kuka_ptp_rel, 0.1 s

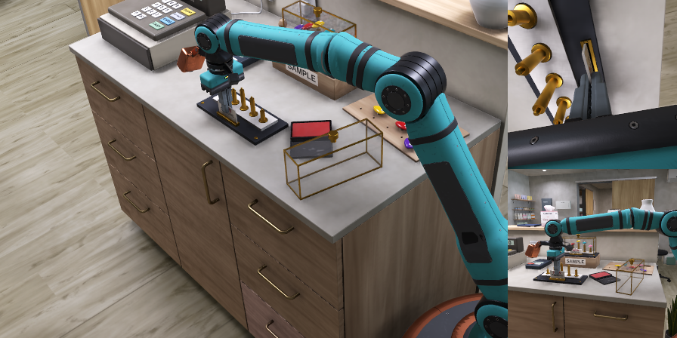R joints -40 25 72 0 83 12, 704 541 915, 0 0 -100, -47 88 0, 1. Base. Camera -875 661 1971, 77 -8 -63, -19 -98 -10

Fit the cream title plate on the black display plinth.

PTP_REL {A1 -0.01, A2 0.08, A3 -0.61, A4 0.00, A5 0.55, A6 0.01}
GRIP(0.0)
